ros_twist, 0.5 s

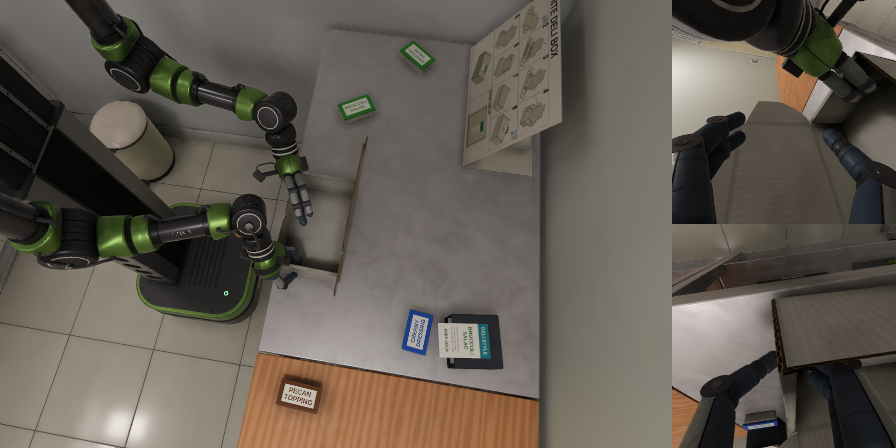R 516 -151 43, 38 7 -92, 4 100 9, 3, tips 0 -12 143, 12 9 144, -12 9 145. L 536 -56 186, 41 -89 -20, -13 16 -98, 85, tips 0 52 145, 12 -50 147, -12 -50 147. Base. Camera 675 -381 1084, -6 33 -94, 99 14 -2

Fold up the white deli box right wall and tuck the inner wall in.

right_twist: {linear: {x: 0.087, y: -0.002, z: 0.000}, angular: {x: 0.01, y: -0.01, z: 0.02}}
right_gripper: {position: 0.000}
right_thumb: {thumb_x: 0.000, thumb_y: -0.015, thumb_z: 0.009}
right_index: {index_x: 0.000, index_y: 0.013, index_z: 0.008}
right_middle: {middle_x: 0.000, middle_y: 0.013, middle_z: 0.010}
left_twist: {linear: {x: 0.007, y: 0.100, z: -0.002}, angular: {x: -0.31, y: 0.19, z: 0.62}}
left_gripper: {position: 0.084}
left_thumb: {thumb_x: 0.000, thumb_y: 0.000, thumb_z: 0.000}
left_index: {index_x: 0.000, index_y: 0.000, index_z: 0.000}
left_middle: {middle_x: 0.000, middle_y: 0.000, middle_z: 0.000}
cmd_vel: {linear: {x: 0.000, y: 0.000}, angular: {z: 0.000}}
